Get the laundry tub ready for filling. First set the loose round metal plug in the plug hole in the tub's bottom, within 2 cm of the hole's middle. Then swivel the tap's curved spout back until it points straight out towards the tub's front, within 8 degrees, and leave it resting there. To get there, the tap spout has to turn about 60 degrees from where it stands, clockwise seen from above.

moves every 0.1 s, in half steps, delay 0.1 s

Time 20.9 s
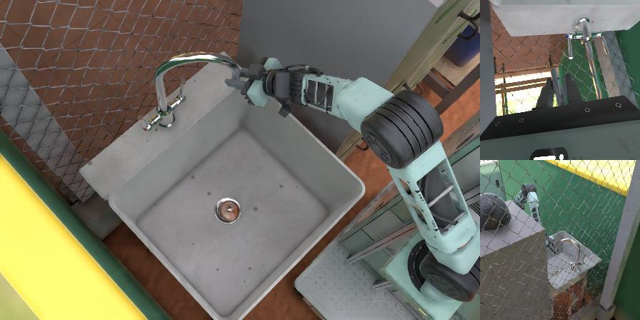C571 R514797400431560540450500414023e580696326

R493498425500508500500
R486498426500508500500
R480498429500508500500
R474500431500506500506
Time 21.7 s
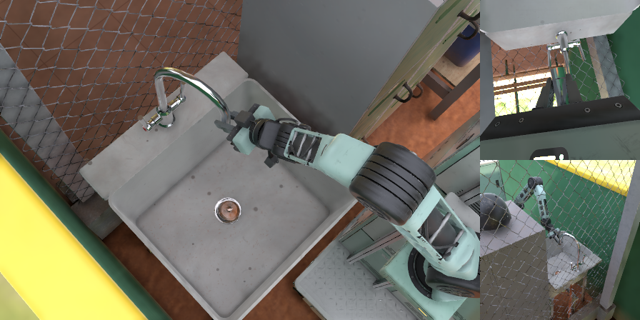C571 R506797372437560549439500421023e571692300

R470500460500504500500
R479498473
R489498487
hold
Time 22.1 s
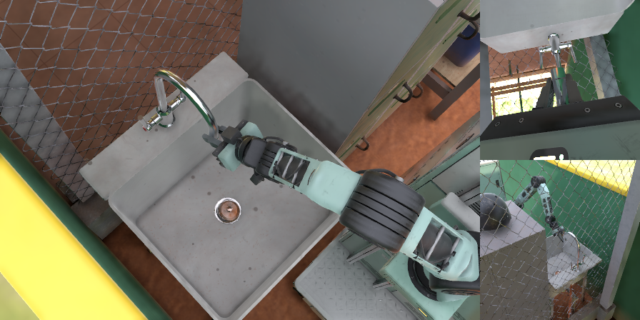C571 R501797365439560551436500423023e569694294

R500498498500500500500
hold
R500498498
R502498498500498500519
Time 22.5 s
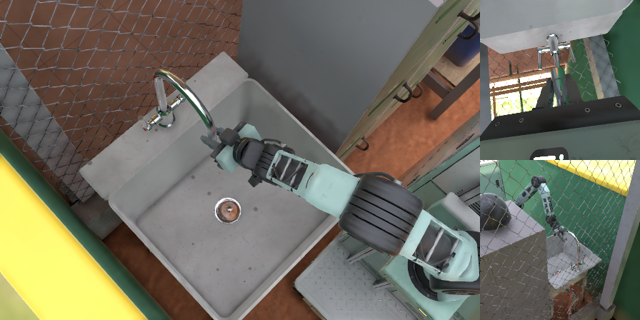C571 R500797365439560551436500423023e568694293

hold
R502498500
hold
R502498500
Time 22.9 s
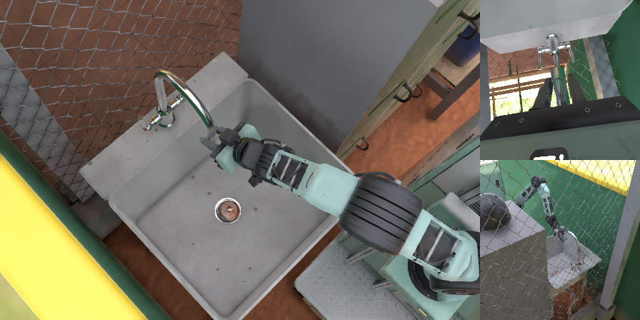C571 R500797365438560551436500423042e568694294

hold
R504498496500500500505
R518494488498500500500
R533490476496500500510
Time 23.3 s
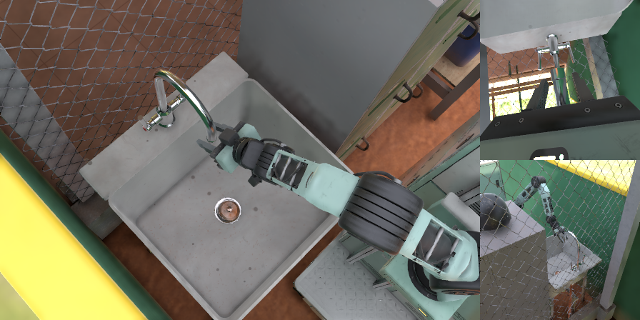C571 R500797364439560551436500423047e569693293

R553486458496498498500
R567484445494498497509
R571484440492498497500
R569484444492498497504
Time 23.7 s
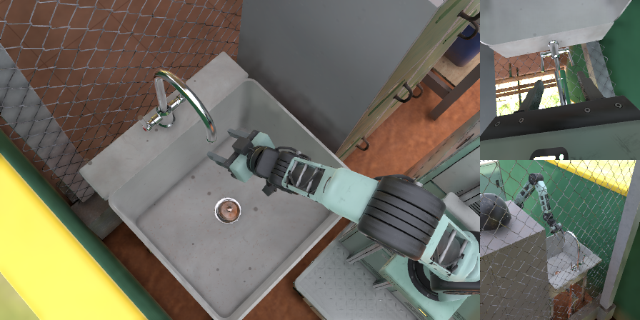C571 R511794355439563548437498422066e579685290

R555488456494498497500
R537492472
R518496486498500500500
R507496495
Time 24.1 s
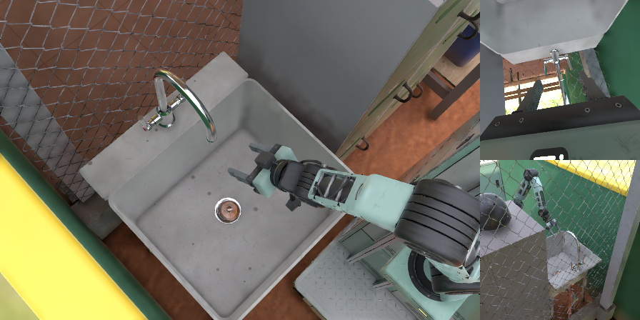C571 R521792347439565545438496422070e587681288

hold
hold
hold
hold
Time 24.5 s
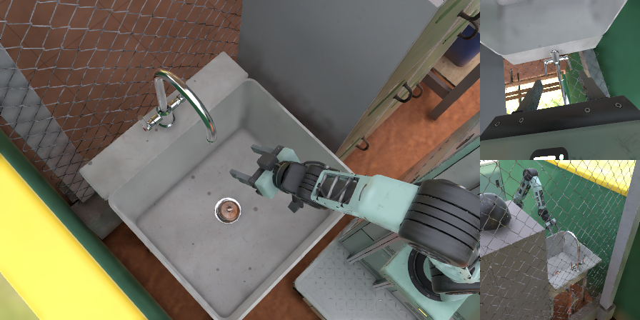C571 R521792347439565545438496422070e587681288

hold
R502498498
hold
hold
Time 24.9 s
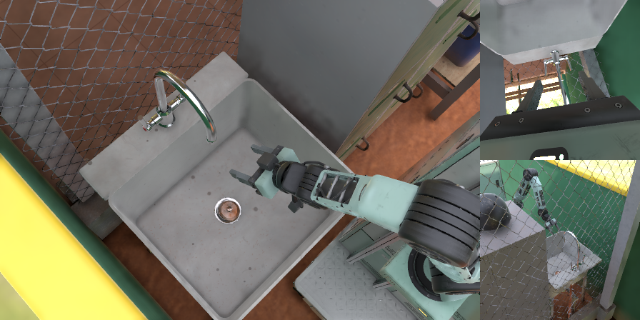C571 R521792347439565545438496422070e587681288

hold
hold
hold
hold
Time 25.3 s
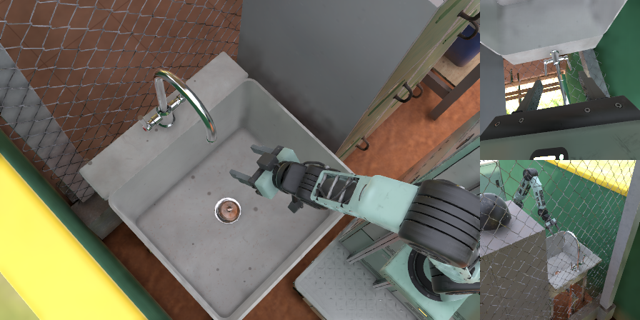C571 R521792347439566545438496422070e587681288

done
